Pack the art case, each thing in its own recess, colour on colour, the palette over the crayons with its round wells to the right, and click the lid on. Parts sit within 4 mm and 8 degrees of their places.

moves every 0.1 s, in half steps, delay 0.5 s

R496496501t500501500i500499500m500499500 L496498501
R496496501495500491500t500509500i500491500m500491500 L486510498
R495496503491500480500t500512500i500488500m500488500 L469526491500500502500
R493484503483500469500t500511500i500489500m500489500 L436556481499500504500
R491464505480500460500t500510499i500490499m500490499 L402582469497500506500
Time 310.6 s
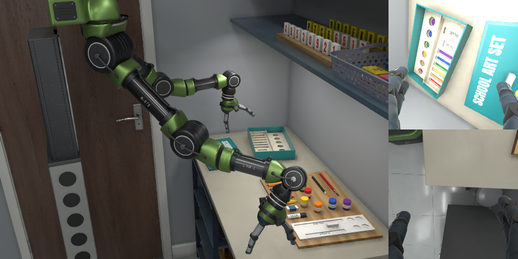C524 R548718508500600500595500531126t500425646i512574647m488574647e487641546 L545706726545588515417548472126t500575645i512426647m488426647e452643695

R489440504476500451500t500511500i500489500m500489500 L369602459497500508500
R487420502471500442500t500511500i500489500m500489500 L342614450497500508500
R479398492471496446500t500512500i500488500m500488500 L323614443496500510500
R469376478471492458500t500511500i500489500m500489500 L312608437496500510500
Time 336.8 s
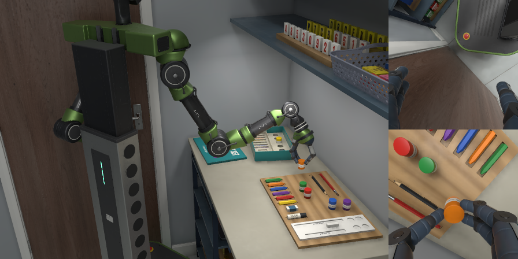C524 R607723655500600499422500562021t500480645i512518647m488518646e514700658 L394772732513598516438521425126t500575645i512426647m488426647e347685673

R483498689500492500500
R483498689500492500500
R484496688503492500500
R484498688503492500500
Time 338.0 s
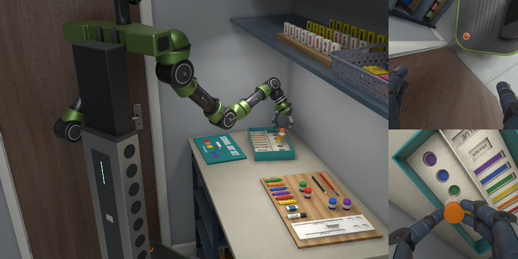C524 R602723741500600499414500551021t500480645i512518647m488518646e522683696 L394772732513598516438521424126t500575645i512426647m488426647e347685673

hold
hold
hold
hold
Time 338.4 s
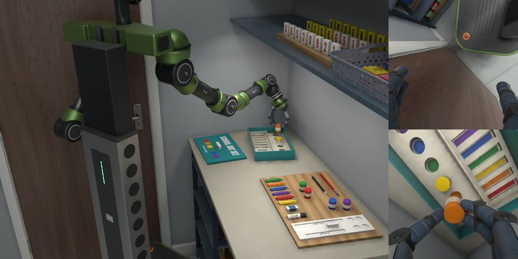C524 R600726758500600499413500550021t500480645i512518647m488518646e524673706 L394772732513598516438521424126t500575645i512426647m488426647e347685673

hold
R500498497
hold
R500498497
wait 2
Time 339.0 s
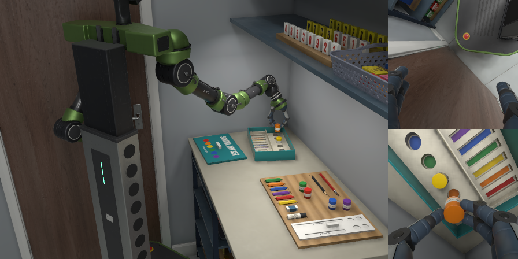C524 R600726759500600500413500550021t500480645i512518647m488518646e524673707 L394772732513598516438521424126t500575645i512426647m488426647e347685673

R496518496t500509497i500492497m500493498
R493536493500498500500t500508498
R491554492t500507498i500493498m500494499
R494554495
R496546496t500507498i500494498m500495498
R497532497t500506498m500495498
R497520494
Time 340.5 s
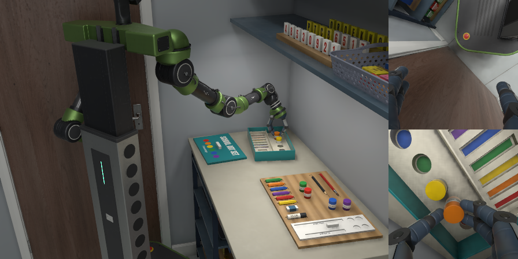C524 R599737758500600500413500549022t500479645i512518646m488518646e523675705 L394772732513598516438521424126t500575645i512426647m488426647e347685673

Rt500505499m500493498
R500510497
hold
hold
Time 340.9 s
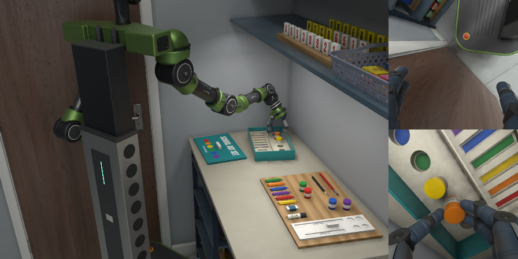C524 R600738759500600500413500549022t500480645i512518646m488519647e524673706 L394772732513598516438521424126t500575645i512426647m488426647e347685673

hold
R500490494496500504500
R501472496490500508500
R501446499482500511500
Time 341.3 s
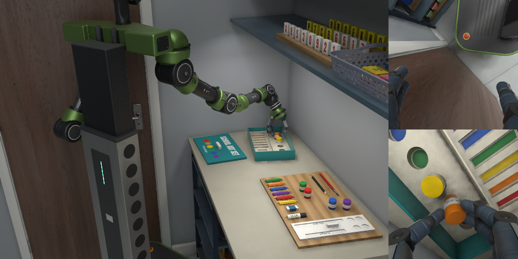C524 R600739760501600500413500549022t500480644i512519647m488520647e525672707 L394772732513598516438521424126t500575645i512426647m488426647e347685673

R501426501477500514500
R500422503477502514500
R497434500481500512500
R496454499488500508500
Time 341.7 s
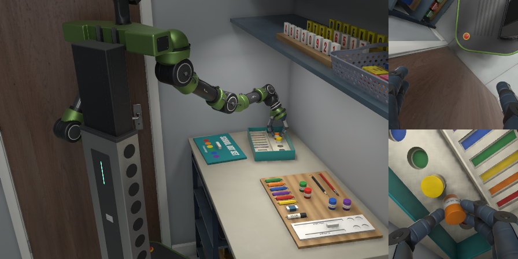C524 R600739760500600499413500549022t500480645i512519647m488520647e525671707 L394772732513598516438521424126t500575645i512426647m488426647e347685673

hold
R497488497
hold
hold
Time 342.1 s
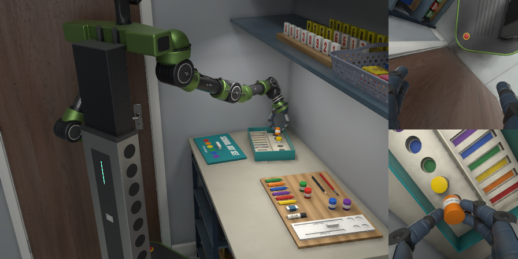C524 R600730760493599488413499550022t500479645i512518647m488519647e529660713 L394772732513598516438521425126t500575645i512426647m488426647e347685673

hold
R500502500507500498500
R497506497514502494500
R496514496525502490500
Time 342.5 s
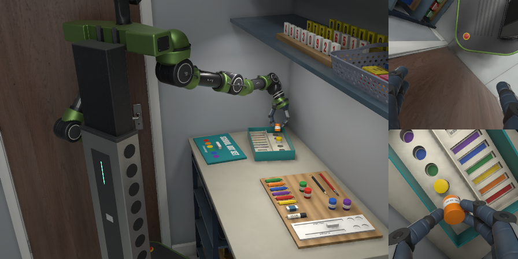C524 R600726760490598484413499549022t500479645i512518647m488519647e532651716 L394772732513598516438521425126t500575645i512426647m488426647e347685673

R493520493530502487500
R494526492536500487500
R494534492535500485500
R494542495529500489500
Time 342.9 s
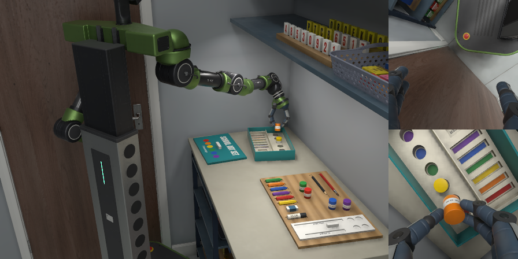C524 R600726760490598485413499549022t500479645i512518647m488519647e532651716 L394772732513598516438521424126t500575645i512426647m488426647e347685673

R496546499
R497540500511500497500
R499532499
R499520501
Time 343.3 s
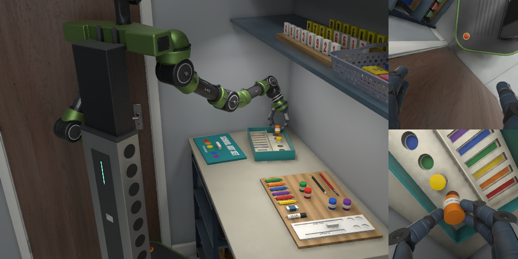C524 R600729760497600501413497550022t500479645i512518647m488519647e526669708 L394772732513598516438521424126t500575645i512426647m488426647e347685673

R499512504
R500506503507500498500
R499504499510500498500
R497508492510500498500
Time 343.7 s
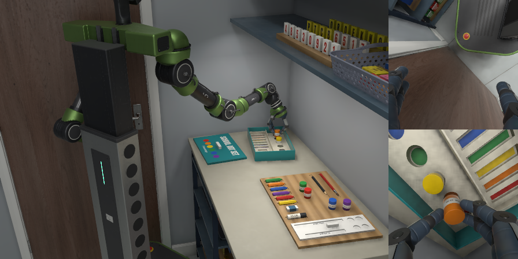C524 R600736760501599511413495549022t500479645i512518647m488519647e522678702 L394772732513598516438521424126t500575645i512426647m488426647e347685673

R497510489
R497516489
R500514492
hold
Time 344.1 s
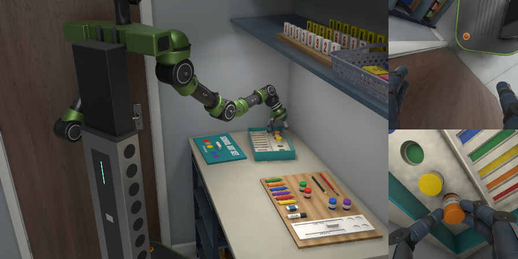C524 R600738760501599513413494549022t500479645i512518647m488519647e522678702 L394772732513598516438521424126t500575645i512426647m488426647e347685673

R498506496
hold
hold
Rt500503499i500498499m500497499
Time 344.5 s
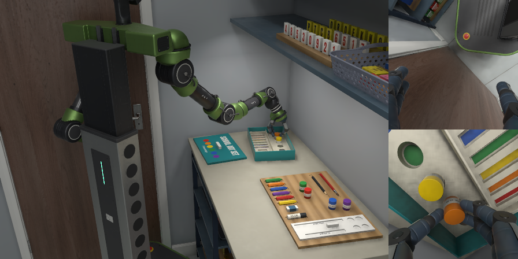C524 R600740759502599517413493549022t500479645i512518647m488519647e521681699 L394772732513598516438521424126t500575645i512426647m488426647e347685673

Rt500501500i500501500m500500501
Rt500499500i500502500m500502500
Rt500497500i500503500m500503500
hold
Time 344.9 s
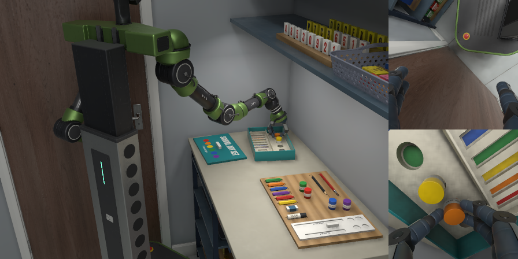C524 R600741759502599517413493549022t500479645i512518647m488518646e521682699 L394772732513598516438521424126t500575645i512426647m488426647e347685673

hold
R499486499
R500466494
R506444473t500501500i500502500m500501500
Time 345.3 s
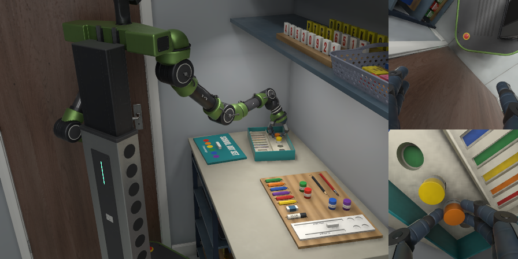C524 R600741759502599517413493549025t500478645i512520647m488520647e521682699 L394772732513598516438521424126t500575645i512426647m488426647e347685673

R514430434500502500500
R524434393499506501500m500501500
R534450355497508500500
R538470332496510502500
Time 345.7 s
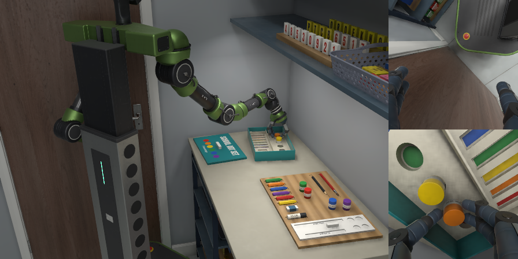C524 R600741759502599517413493549029t500476645i512521647m488521647e521682699 L394772732513598516438521425126t500575645i512426647m488426647e347685673

R542486322496510502500
R543492318494512500500
R543496318494512500500
R542498317493514502500
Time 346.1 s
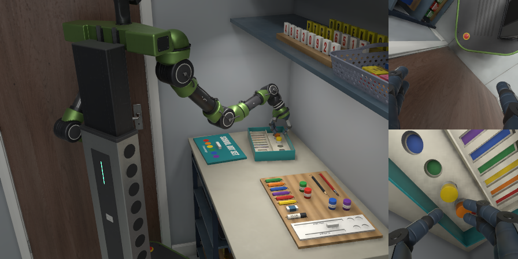C524 R602732749502599516414493550029t500476645i512523647m488522647e520685695 L394772732513598516438521424126t500575645i512426647m488426647e347685673

R542498317493514502500
R542498317493516502500
R542498317492516500500
R542498317492516500500
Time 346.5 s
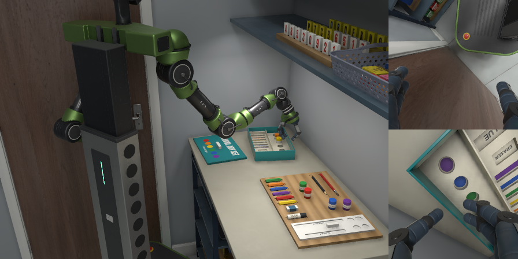C524 R609729723502599514417494555029t500477645i512523647m488522647e520691683 L394772732513598516438521424126t500575645i512426647m488426647e347685673

R542498317492516500500
R542498317493516502500
R542498317493516502500
R543496318493516502500
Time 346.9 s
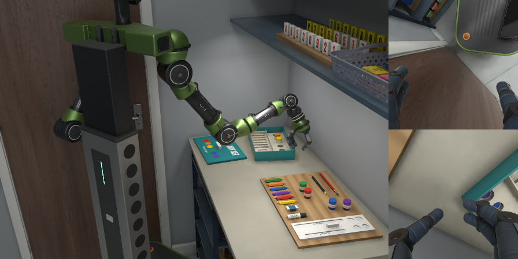C524 R615729695502599511421495561029t500477645i512523647m488522647e521693672 L394772732513598516438521424126t500575645i512426647m488426647e347685673

R543496318493516502500
R543496318493516502500
R542498317493514502500
R542498317494514500500
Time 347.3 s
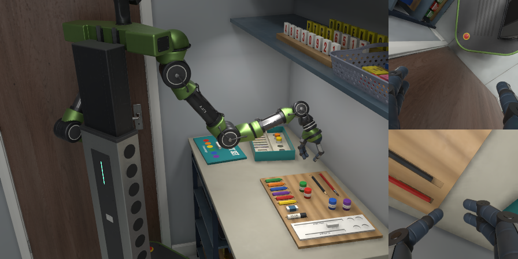C524 R622729667502600507427496568029t500477645i512523647m488522647e524693663 L394772732513598516438521425126t500575645i512426647m488426647e347685673

R542496317494512500500
R539498322494510500500
R538500332494508500500
R531508358496506499500
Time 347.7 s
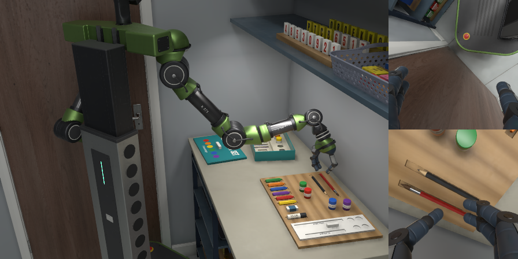C524 R629729639501600504433498574029t500477645i512523647m488522647e531689653 L394772732513598516438521425126t500575645i512426647m488426647e347685673

R523514394497506500500
R513514431
R505510464499502499500
hold
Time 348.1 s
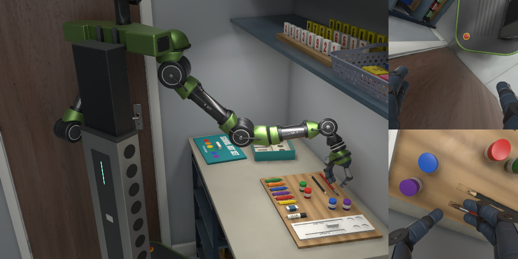C524 R635729612500600502437499578029t500477645i512523647m488522647e539681642 L394772732513598516438521425126t500575645i512426647m488426647e347685673

hold
hold
hold
hold
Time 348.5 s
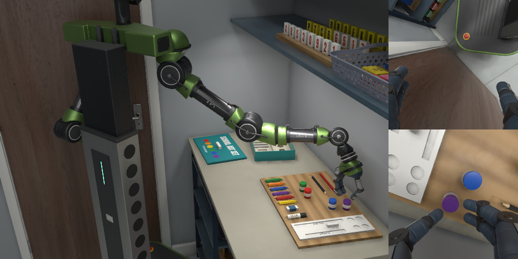C524 R639732595499600500439499580029t500477645i512523647m488522647e545671633 L394772732513598516438521425126t500575645i512426647m488426647e347685673

hold
R497496503
hold
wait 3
R499514501t500498500i500501500m500502500
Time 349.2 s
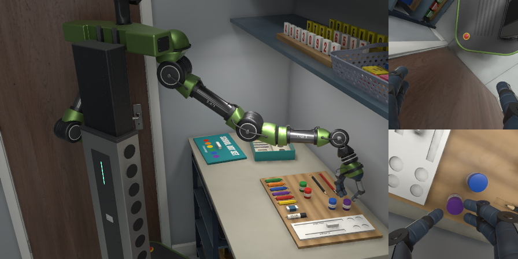C524 R639732594500600500440500580029t500477645i512523647m488522647e546670632 L394772732513598516438521425126t500575645i512426647m488426647e347685673

R499528501
R497538503
R497536503i500501500
R499524501
R499512501
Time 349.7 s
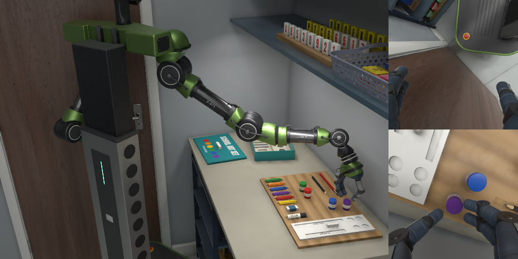C524 R639732594500600500440500580029t500477645i512523647m488522647e546670632 L394772732513598516438521425126t500575645i512426647m488426647e347685673

hold
hold
hold
Rt500504500i500495500m500496500
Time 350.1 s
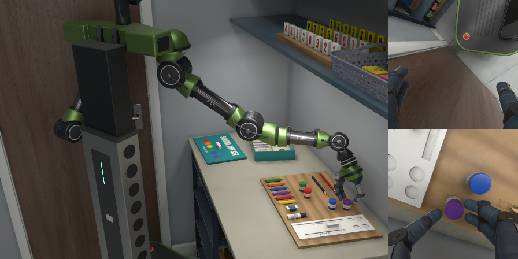C524 R639737594500600500440500580032t500475645i512524647m488524647e546669632 L394772732513598516438521425126t500575645i512426647m488426647e347685673

Rm500495500
Rt500505500i500495500m500495500
Rt500505500i500495500m500495500
Rt500499500i500494500m500495500
Rt500501500i500499500m500499500
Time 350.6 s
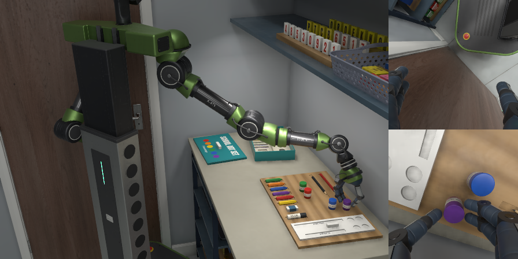C524 R640739595500600500440500580033t500475645i512524647m488524647e547669632 L394772732513598516438521425126t500575645i512426647m488426647e347685673

Rt500505498i500496498m500497498
Rt500511497i500495498m500495498
R497494500t500513496i500492497m500493497
R497474500t500511496
R496452507i500491497m500492498
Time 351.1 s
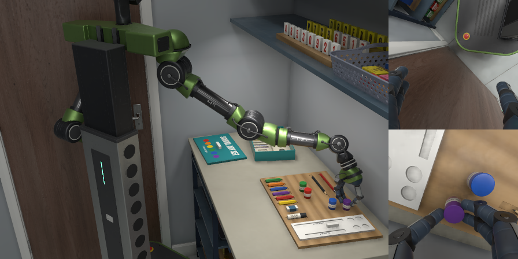C524 R640739595500600500440500580023t500479646i512519647m488519647e547669632 L394772732513598516438521425126t500575645i512426647m488426647e347685673

R486424533500498500500
R475410569500496500500
R459420611500492500500
R448440644500488500500
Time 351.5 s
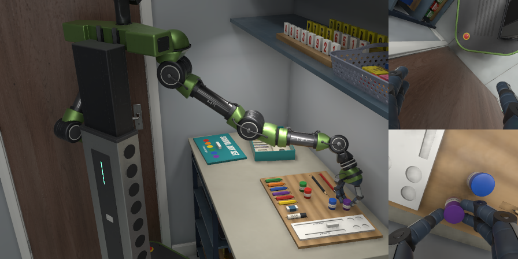C524 R640739595500600500440500580021t500480645i512519647m488518646e547669632 L394772732513598516438521425126t500575645i512426647m488426647e347685673

R441466667501486501500
R437484677501484501500
R436494682501482501500
R436498682500480503500
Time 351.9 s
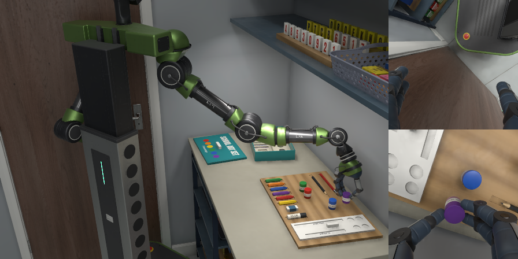C524 R639730598500600500439500579021t500481645i512519647m488518647e544673634 L394772732513598516438521425126t500575645i512426647m488426647e347685673

R436498682500478503500
R436498682501478501500
R436500682501478501500
R436500679500478500500
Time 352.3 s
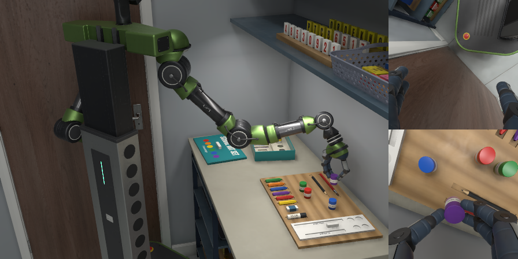C524 R631723621501600500434501575021t500481645i512519647m488518647e535685645 L394772732513598516438521424126t500575645i512426647m488426647e347685673

R436498679500478500500
R436498679500480500500
R436498679501482501500
R437498677501482501500
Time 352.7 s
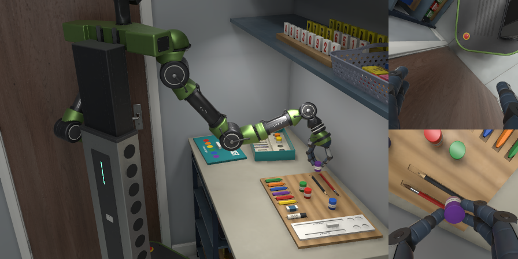C524 R622723648500600500426500568021t500481645i512519647m488518647e527692656 L394772732513598516438521425126t500575645i512426647m488426647e347685673

R439502669501484501500
R444506654501488501500
R455512624500492500500
R468516587500494500500
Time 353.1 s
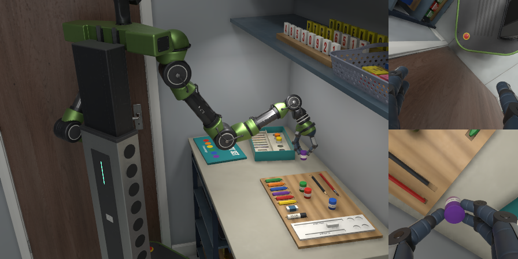C524 R613723676500600499419501559021t500481645i512519647m488518647e520696666 L394772732513598516438521425126t500575645i512426647m488426647e347685673

R480514549
R490508523
R495502509503500500500
hold
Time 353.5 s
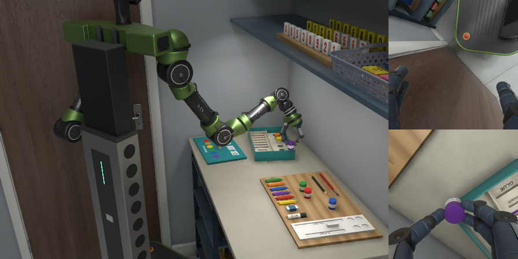C524 R604723702500600500414500552021t500481645i512519647m488518647e516696675 L394772732513598516438521425126t500575645i512426647m488426647e347685673

hold
hold
R496504499501500493500
R494512497501500484500
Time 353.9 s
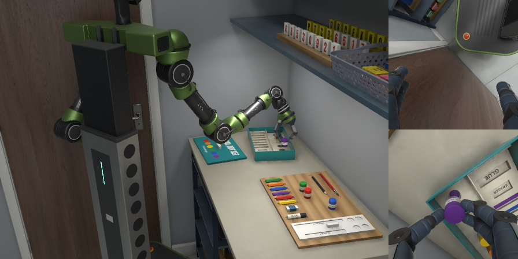C524 R600726713500600499413500550021t500481645i512519647m488518647e515695679 L394772732513598516438521425126t500575645i512426647m488426647e347685673

R490526496502500474500
R487536496503498470500
R489546498503498473500t500509498i500490497m500491497
R491550498
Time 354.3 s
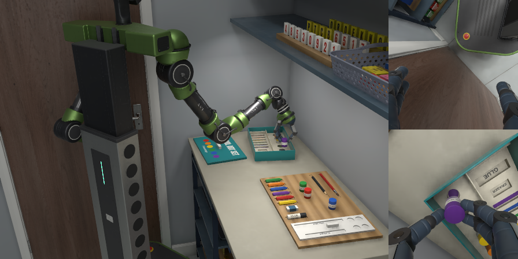C524 R600726714500600500413500550021t500481645i512519647m488518647e515695679 L394772732513598516438521424126t500575645i512426647m488426647e347685673

R496544499502500489500
R496534499
R494520500
R493510499500500500500
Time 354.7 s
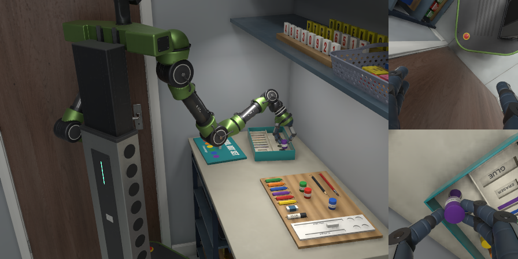C524 R600729713510600501414508550021t500481645i512519647m488518647e509699677 L394772732513598516438521424126t500575645i512426647m488426647e347685673

R496506499499500507500
R501506499499500516500
R507508498500500524500
R511510499500500527500
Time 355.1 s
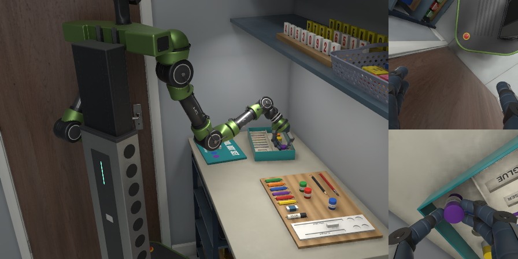C524 R599736713518598502414515549021t500480645i512518647m488518646e504702674 L394772732513598516438521424126t500575645i512426647m488426647e347685673

R511512499500500527500
R508512500500500521500
R504510498
hold
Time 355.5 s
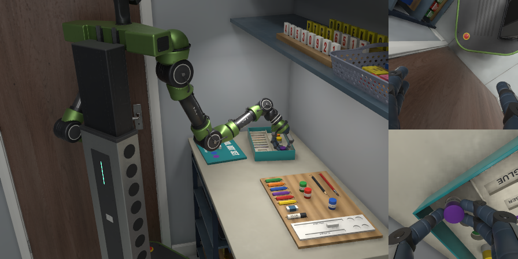C524 R599738713516599502414513549021t500480645i512518647m488518646e504701674 L394772732513598516438521425126t500575645i512426647m488426647e347685673

hold
hold
hold
Rt500505499i500496499m500496499
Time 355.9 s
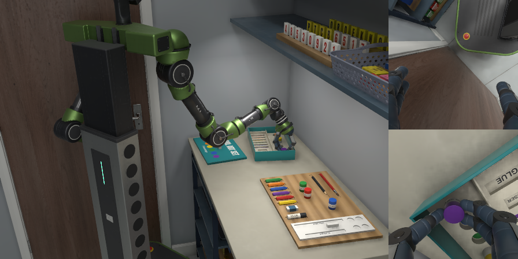C524 R600740713502600502413501549021t500480646i512518647m488518646e511698677 L394772732513598516438521424126t500575645i512426647m488426647e347685673

Rt500499500i500499500m500499500
Rt500498500i500502500m500502500
Rt500497500i500503500m500503500
Rt500497500i500503500m500503500
Rt500498500
Rt500499500i500502500m500502500
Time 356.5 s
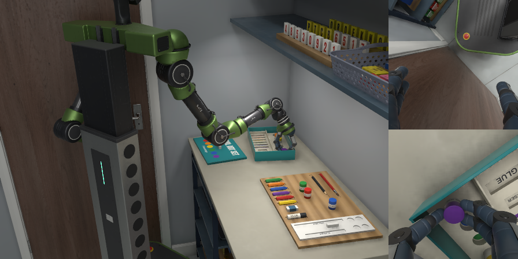C524 R600740713499600502413498549022t500479646i512519647m488518647e512697677 L394772732513598516438521424126t500575645i512426647m488426647e347685673

hold
R499486499
R499466499
R503444479
R510424447
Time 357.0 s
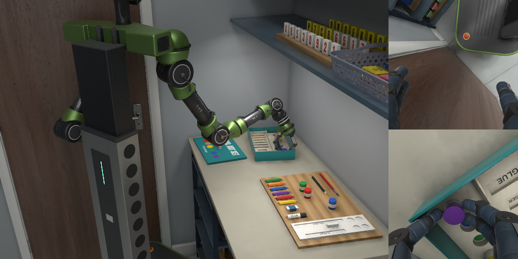C524 R600741713499600502413498549029t500476646i512522647m488522647e512697677 L394772732513598516438521425126t500575645i512426647m488426647e347685673

R518424406
R527440368500502500500
R533462341
R536480328
R536490323499502499500
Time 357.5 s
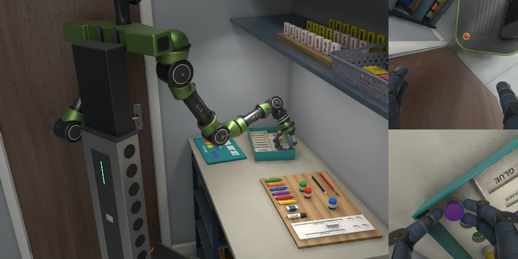C524 R601737713499600502413499549030t500476646i512523647m488522647e513697677 L394772732513598516438521424126t500575645i512426647m488426647e347685673

R537496321
R537496321499504499500
R537498321
R537498321499504499500
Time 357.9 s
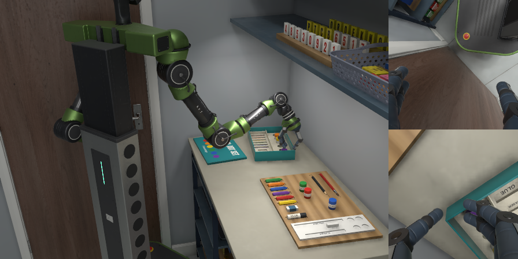C524 R604728696499600502413498550030t500476646i512523647m488522647e514698671 L394772732513598516438521425126t500575645i512426647m488426647e347685673

R538498321
R536498320499504499500
R536498320
R537496321
